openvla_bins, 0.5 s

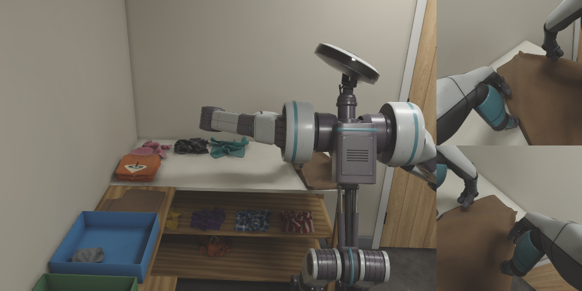R 635 78 2160, 0 90 43, -15 -43 89, 59, tips 21 18 153, 30 98 155, 6 98 154. L 437 83 2157, 1 91 42, -6 41 -91, 59, tips 21 -18 153, 30 -98 154, 6 -98 154. Base. Camera 1815, 0 -91 -41

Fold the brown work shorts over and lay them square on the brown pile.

132 147 136 128 131 129 128 128 128 128 128 128 128 128 128 128 132 145 137 129 134 131 129 128 128 128 128 128 128 128 128 128 128 128 128
